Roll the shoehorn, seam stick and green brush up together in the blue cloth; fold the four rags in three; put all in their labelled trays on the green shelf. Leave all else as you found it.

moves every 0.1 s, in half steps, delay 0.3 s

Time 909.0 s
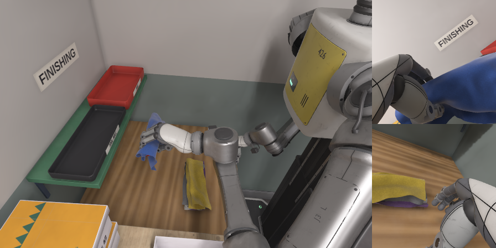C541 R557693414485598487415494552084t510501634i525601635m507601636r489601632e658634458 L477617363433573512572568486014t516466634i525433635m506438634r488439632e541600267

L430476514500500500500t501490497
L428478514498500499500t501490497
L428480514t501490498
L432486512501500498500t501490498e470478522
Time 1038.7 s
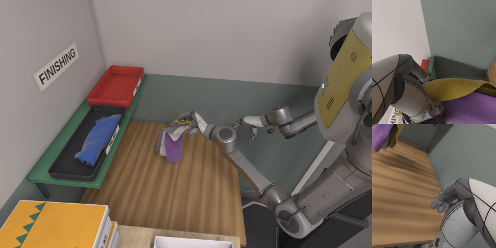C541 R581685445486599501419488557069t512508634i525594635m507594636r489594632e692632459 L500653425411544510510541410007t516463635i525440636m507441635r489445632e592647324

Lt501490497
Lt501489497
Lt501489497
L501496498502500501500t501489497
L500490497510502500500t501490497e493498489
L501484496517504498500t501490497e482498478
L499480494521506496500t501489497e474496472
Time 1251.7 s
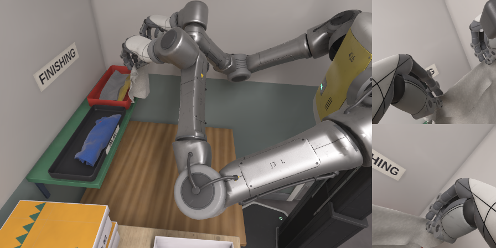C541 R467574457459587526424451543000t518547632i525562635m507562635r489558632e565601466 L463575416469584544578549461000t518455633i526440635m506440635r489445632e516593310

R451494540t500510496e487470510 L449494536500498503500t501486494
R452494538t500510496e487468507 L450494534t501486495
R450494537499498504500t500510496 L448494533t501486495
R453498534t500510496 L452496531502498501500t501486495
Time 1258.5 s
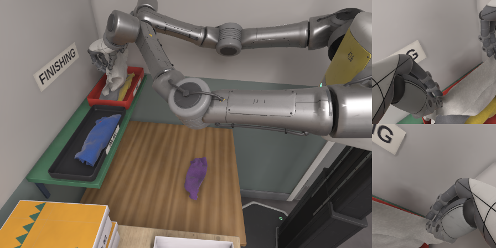C541 R433592484484598508407482532000t518546632i525562635m507562635r489557632e550570465 L430592443496597525595512472000t518455634i524440636m507440635r489446632e512570356

R484474500497498513500t501511496 L484472500496498512500t501485494
R484474498499500514500t501511496 L483474499500498513500t501485494
R484472498502500514500t501511496 L482474496502500514500t501485494
R484472498502500514500t501511496 L481474498502500514500t501485494
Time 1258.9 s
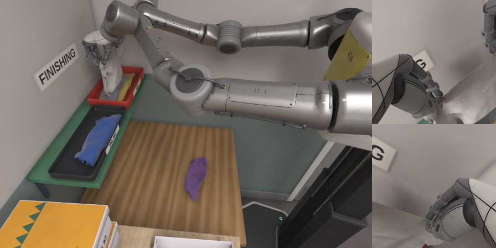C541 R429587485475597505408475531000t518546632i525562635m507562635r489557632e550568465 L425587443489597520595516475000t518455634i524440636m507440635r489446632e512564361

R486474499502500514500t501511496m500494498 L483474499502500514500t501485494
R486478499502500514500t501511496 L486476499502500514500t501485494
R487478500503500515500t501511496 L488480499502500514500t501485494
R493480499503500515500t501511495 L491482498500500516500t501485494
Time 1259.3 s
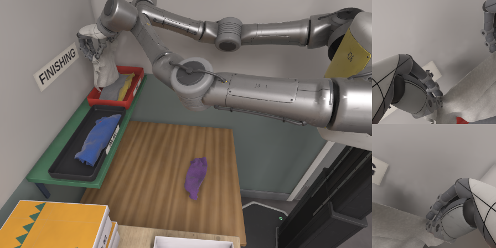C541 R423582485466594504411466530000t518547633i525563635m507562635r489557632e549565464 L420582444480596519594524475000t518455634i524440636m507440635r489446632e512561362

R498488499502500514500t501511495i499491497 L494488498502500514500t501485494
R501492498500500513500t501511495 L498492499503500512500t501485494
Rt501511496 L502496497501500508500t501485494
Rt501512496 Lt501485494
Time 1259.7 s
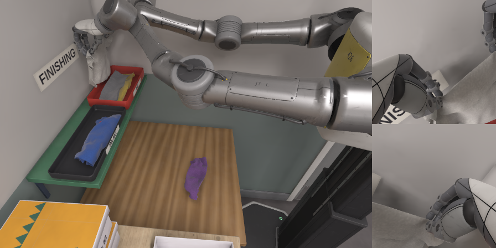C541 R419577485456589506415456530000t518547633i525563635m507562636r489557632e548564463 L416577444470593519591534475000t518455634i524440636m507440635r489446632e512561363

R507498498500500503500t501512496 Lt501485494
Rt501512495 Lt501485494
R507504498500500500500t501512496 L505502497501500498500t501485494
R507508498500500497500t501512496 L505508497500500497500t501485494
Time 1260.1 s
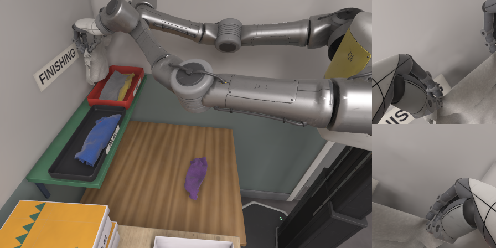C541 R418576486451587506418451530000t518546632i525562635m507561636r489557632e549567464 L415576444464591520588540475000t518455634i524440636m507440635r489446632e512562361

R508516496t501512496 L507518498500500497500t501485494
R511520496500500497500t501512495m499494497r500499500 L508522496500500497500t501485494
R511524496501500496500t501512495i498490497 L509524495500500497500t501485494
R512524497499500494500t501512495 L511522496499500494500t501485494e503498505
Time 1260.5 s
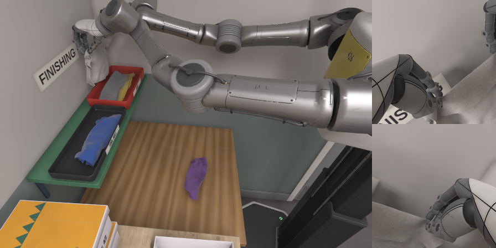C541 R418577486451587506418451530000t518547633i525563635m507562636r489557632e549567464 L415577444465592520589539476000t518455634i524440636m507440635r489446632e512563362

R512522497499500492500t501512495 L512520497499500492500t501485494e504494514
R515518497499500489500t501512495 L514516496499500489500t501485494e508494516
R519514495500500487500t501512495e495480496 L518518496500500487500t501485494e504498514
R524516496498500486500t501513495 L521516496500500487500t501485494
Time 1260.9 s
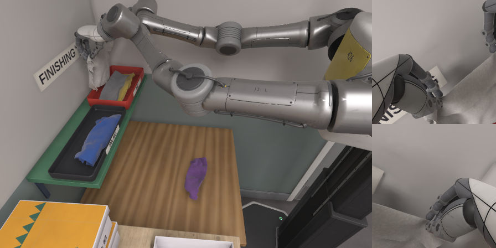C541 R419582485453588506417454530000t518546633i525563636m506561635r489556632e550570464 L416583444468593520590537475000t518455634i524440636m507440635r489446632e512565361

R525514497498500486500t501513495 L524516496498500486500t501485494
R525514494497500488500t501513495 L524514496498500486500t501485494
R524514496500500487500t501513495 L522516495498502486500t501485494
R524516496500500487500t501513495 L521516496499502489500t501485494
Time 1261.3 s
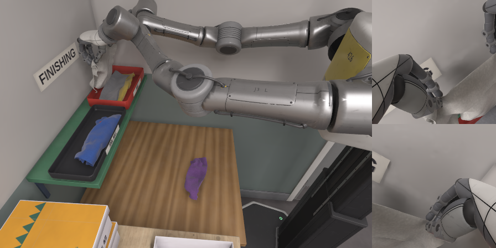C541 R422587485461592505413462531000t518546633i525562636m506561635r489556631e550569465 L419587444475595519593529476000t518455634i524440636m507440635r489446632e512565361

R522514495499498489500t501513495 L521514496499500492500t501485494
R521516496499500489500t501513495 L521514496499500492500t501485494
R520514498499500489500t501513495 L521514496499500494500t501485494
R519514495499500489500t501513495 L519516495499500494500t501485494
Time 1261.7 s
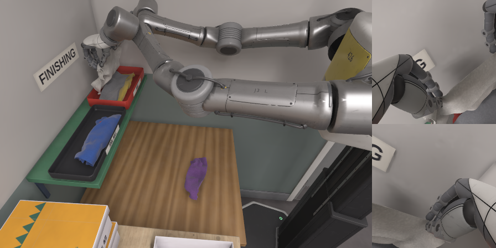C541 R425590485469595505410469531000t518546633i525562636m506561635r489556631e551570466 L422590444484597519595521475000t518455634i524440636m507440635r489446632e512566361

R519514495499500489500t501513495 L518516494499500494500t501485494
R519516495499500489500t501513495 L519514495499500494500t501485494
R521516496499500489500t501513495 L519516495499500494500t501485494
R521514496500500490500t501513495 L518516496499500494500t501485494
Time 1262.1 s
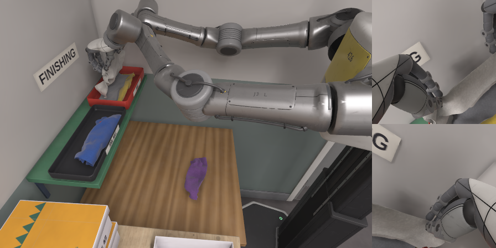C541 R429594485477597503408477531000t518546633i524562636m506561635r489556631e551571466 L426594443489598518596515475000t518455634i524440636m507440635r489446632e513568360

R518514496500500490500t501513495 L518516496499500494500t501485494
R518514496499500489500t501513495 L518514496499500494500t501485494
R519514495499500489500t501513495 L518514496499500494500t501485494
R518512496499500492500t501513495 L517512498499500494500t501485494
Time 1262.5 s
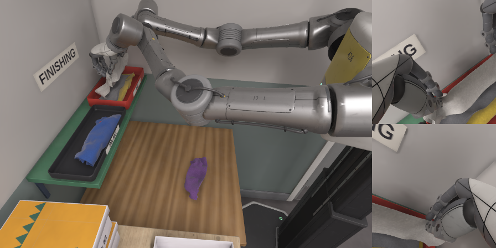C541 R433598484485599503406485531000t518546633i524562636m506561635r489556631e551571466 L430598443493598518596511475000t518455634i524440636m507440635r489446632e513571358

R512506497499500494500t501513495 L512506497t501485494
Rt501513495 Lt501485494
Rt501513495 Lt501485494
Rt501513495 Lt501485494
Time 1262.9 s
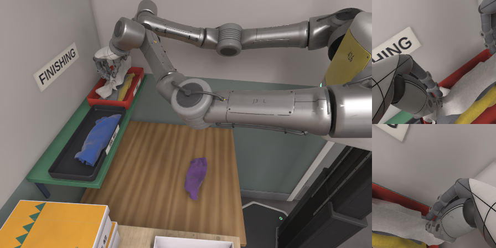C541 R435601484491600502405491531000t518546633i524562636m506561635r489556631e551571465 L432601443496598517596508475000t518455634i524440636m507440635r489446632e513573358

Rt501513495 Lt501485494
R510498497t501513495 L507498498t501485494
R518498496501500498500t501513495 L515498497501500498500t501485494
R527498495502500497500t501513495 L524498496504502495500t501485494
R529498495501500496500t501513495 L527498495504502495500t501485494
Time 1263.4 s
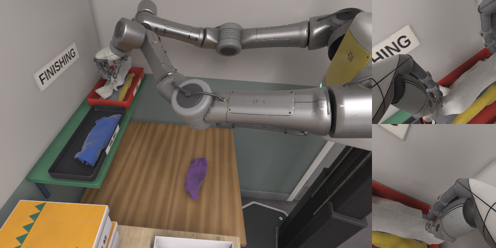C541 R436602484493600502405493531000t518546633i524562636m506561635r489556631e550570465 L433602443497599517597507475000t518455634i524440636m507440635r489446632e513573358

R527498495501500496500t501513495 L525498494502502494500t501485494
R524500496501500496500t501513495 L522500495t501485494
R520500498502502494500t501513495 L518500496502502494500t501485494
R517500498t501513495 L515500497t501485494
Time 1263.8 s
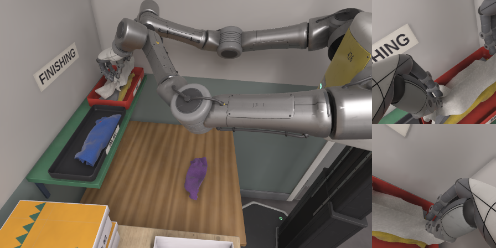C541 R440602483495600503405494531000t518546633i524562636m506561635r489556631e552575468 L437602442500598519597505474000t518455634i524440636m507440635r489446632e513576355

R512500497501500496500t501513495 L512500497504500495500t501485494
R512502497501500496500t501513495 L511500496504500495500t501485494
R508500496501502496500t501513495 L508502496t501485494
R504504498t501513495 L504504498t501485494
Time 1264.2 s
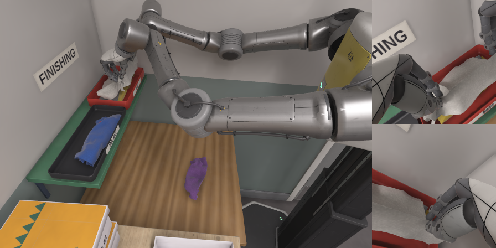C541 R443602483498600504405497532000t518546633i524562636m506561635r489556631e554577469 L440602442503598520596502474000t518455634i524440636m507440635r489446632e513577354

R501504498t501513495 L501506498t501485494
R498508499502500501500t501513495 L497506498t501485494
R496510499500500503500t501513495 L494510498500502503500t501485494
R494512498500500503500t501513495 L493510499t501485494
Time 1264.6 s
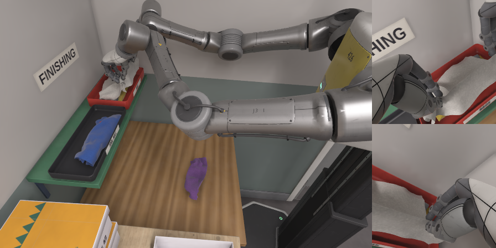C541 R444603483501600504406499533000t518546633i524562636m506561635r489556631e553577468 L441603442505598522596501474000t518455634i524440636m507440635r489446632e513578353

R493512499500500503500t501513495 L493512499500500503500t501485494
R493510499500500503500t501513495 L493510499t501485494
R494510498500500503500t501513495 L494512498500500503500t501485494
R496510499502500504500t501513495 L494510498501500506500t501485494
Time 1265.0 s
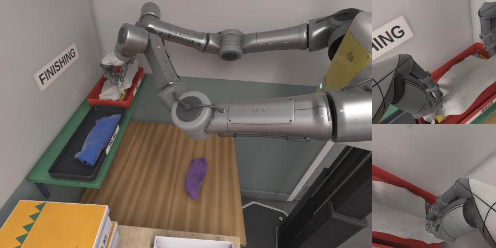C541 R442606483500600505406498533000t518546633i524562636m506561635r489556631e553577467 L439606442504598521596502473000t518455634i524440636m507440635r489446632e513579353

R496510499501500506500t501513495 L494510498t501485494
R496510499t501513495 L493510499500500503500t501485494
R493510499499500504500t501513495 L491510498500500503500t501485494
R493510499502500504500t501513495 L491510498501500506500t501485494
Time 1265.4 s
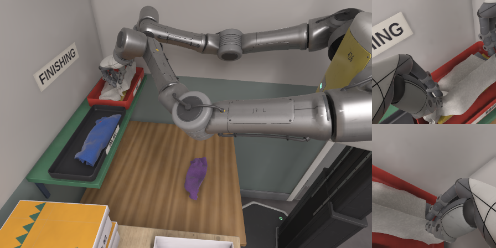C541 R440608483498600505406497533000t518546633i524562636m506561635r489556631e552576466 L438608442503598522596503473000t518455634i524440636m507440635r489446632e514580354

R496510499502500504500t501513495 L494510498t501485494
R500506497501500506500t501513495 L497506498502500504500t501485494
R502504497t501513495 L500502497t501485494
Rt501513495 L501500498500500503500t501485494
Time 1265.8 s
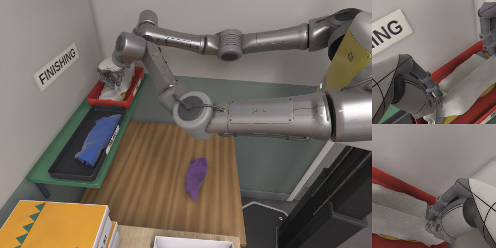C541 R438611484495600505406494533000t518546633i524562636m506561635r489556631e552576464 L435611442501598522596505473000t518455634i524440636m507440635r489446632e514580355

Rt501513495 Lt501485494
Rt501513495 Lt501485494
Rt501513495 Lt501485494
Rt501513495 Lt501485494
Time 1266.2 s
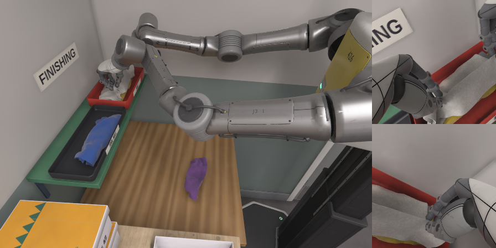C541 R436613484493600505406491533000t518546633i524562636m506561635r489556631e552577464 L434612442498597522596508473000t518455634i524440636m507440635r489446632e515581355

Rt501513495 Lt501485494
R504498498500500503500t501513495 L502498497t501485494
R497500498502498507500t501513495 L495500496t501485494
R488502496501498511500t501513495 L485502496t501485494
R482504496502498514500t501513495 L480504497500500503500t501485494
R484506498500498516500t501513495 L480504497t501485494
R487506497500498516500t501513495 L482506496500500503500t501485494
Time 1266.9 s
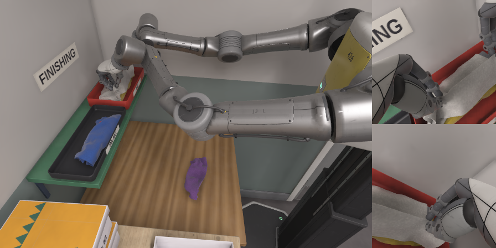C541 R436613484491599506406490533000t518546633i524562636m506561635r489556631e552577464 L433612442498597522596508473000t518455634i524440636m507440635r489446632e515581355

R488506499502500514500t501513495 L485506496500500503500t501485494
R488508499502500514500t501513495 L485506496501500506500t501485494
R487508497502498514500t501513495 L485506496502500507500t501485494
R488512496503498512500t501513495 L487510494502500507500t501485494
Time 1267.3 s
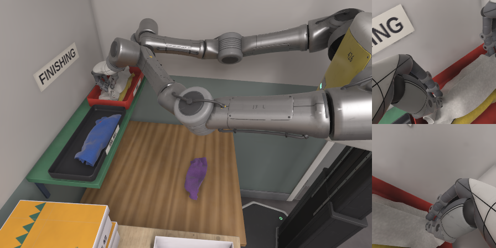C541 R430614483481598506407480531000t518546633i524562636m506561635r489556631e552579463 L428614442497597522596509473000t518455634i524440636m507440635r489446632e515578358

R488512496503500512500t501513495 L487510494502500507500t501485494
R491512495502500514500t501513495 L488510496501500508500t501485494
R494508498502500514500t501513495 L490508497501500508500t501485494
R500506497501498511500t501513495 L495508496502500507500t501485494
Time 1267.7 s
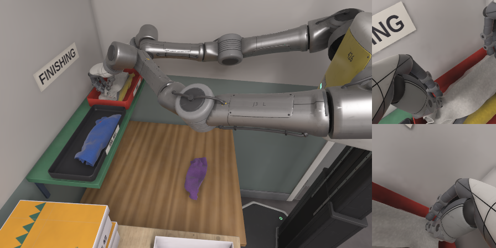C541 R427616483473596507409472530000t518546633i524562636m506561635r489556631e552579461 L424616442494597523595513473000t518455634i524440636m507440635r489446632e516578360

R504502498501498511500t501513495 L500504497502500507500t501485494
R508500496t501513495 Lt501485494
Rt501513495 Lt501485494
Rt501513495 Lt501485494
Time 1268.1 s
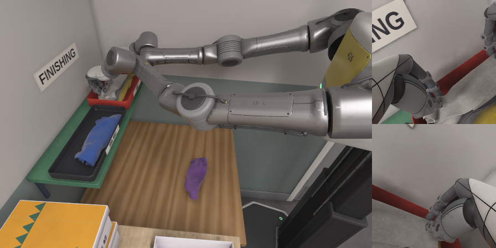C541 R423619483464593508412464529000t518546633i524562636m506561635r489556631e551579458 L420618442489596524595518473000t518455634i524440636m507440635r489446632e516578362

Rt501513495 Lt501485494
Rt501513495 Lt501485494
Rt501513495 Lt501485494
Rt501513495 Lt501485494
Rt501513495 Lt501485494
Rt501513495 L507496495t501485494
Rt501513495 Lt501485494
Rt501513495 L507498495t501485494
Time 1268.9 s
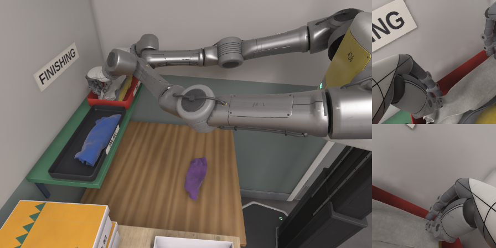C541 R422619483461592508413460529000t518546633i524562636m506561635r489556631e552581459 L420619442487596525594520473000t518455634i524440636m507440635r489446632e517579361

Rt501513495 Lt501485494
Rt501513495 Lt501485494
Rt501513495 Lt501485494
Rt501512496 L508498496t501486495
Rt500506498i499493498m500496499r500502500 L509498495t500492497i499507497m500503499r500497500
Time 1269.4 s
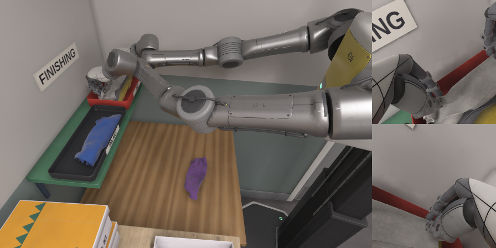C541 R422619483461592508413460529000t518546633i524562636m506561635r489556631e552581459 L420619442487596525594520473000t518455634i524440636m507440635r489446632e517580361

R508496499t499497500i500498499m500500499r500506500 L511500496t499501500i500501499m500499500r500493500
R508496499500500503500t499493501i500501500m500501500r500507500 L511502496t499507501i500496500m500495501r500491500
Rt499492502m500502500 L511502496499500502500t499505501i500499500m500498501r500494500
Rt499492501i500504500m500504500r500504500 L511500496t499507500i500495500m500496500r500494500
R508494496t499496500m500503500 L511498499t500502500i500499500m500499500r500498500
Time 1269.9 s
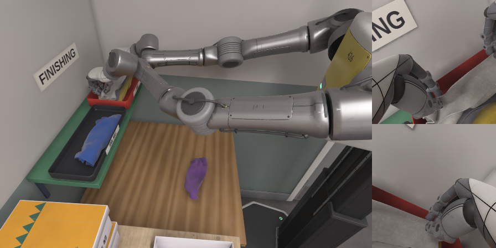C541 R422619483461592508413460529000t518545633i524561635m507561636r489558631e552581458 L421619441486596525594520473001t517456634i525439636m507440635r489443631e516580360

Rt499497500i500503500m500504500r500504500 L510498497t499504500i500496500m500496500r500496500
R508494496t500499500m500502500r500502500 L510498497t500501500i500499500m500499500r500499500e499492507
R508496496500500503500t499497500i500504500m500503500r500504500 L508498496498500499500t499504500i500496500m500496500r500496500e501488506
R508494496i500502500r500502500 L508496496t500501500i500499500m500499500r500499500
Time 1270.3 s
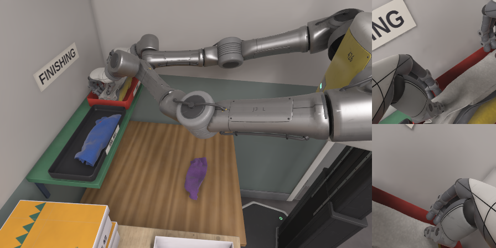C541 R422619484460591508413459529012t516536634i524564635m506565635r489565631e552582459 L422620441486596524594521473012t516463634i525436636m507436635r489435631e517582359

R510494497t500497500i500503500m500502500r500503500 L507494495t499504500i500496500m500496500r500496500
R508488496501500498500m500502500 L505490497501500498500t500501500i500499500m500499500r500499500
R508486496t500498500 L505486497t499504500i500496500m500496500r500496500
R508482496i500501500m500502500r500501500 L505482497501500498500t500501500i500499500m500499500r500499500
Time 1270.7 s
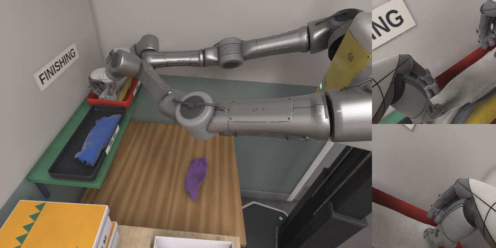C541 R421619484459591509414458529019t516533634i524568635m507568635r489569631e552582459 L423620441486596523594520473018t516466635i525433636m507432636r489432631e516582357

R510480497502502501500 L505482497501500498500t499504500i500496500m500496500r500496500
R510478497503502500500t500499500i500502500r500501500 L507478498502502497500t499504500i500496500m500496500r500496500
R511474496501502496500t500499500m500501500r500501500 L510474497
R511468496501502493500t500498500m500501500r500502500 L508470496504504498500
